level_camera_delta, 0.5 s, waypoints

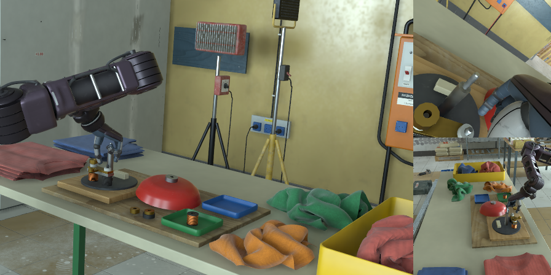R -247 392 1504, 0 100 7, 82 -4 57, 21, tips 13 16 104, 13 63 105, 6 37 62, -8 33 56, -18 33 50. Base. Camera 505, 2 20 98, 100 -7 0

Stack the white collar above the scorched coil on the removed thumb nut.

R500518500500500500492t500506500i500493500m500500500r500500499l500500500 B500500500
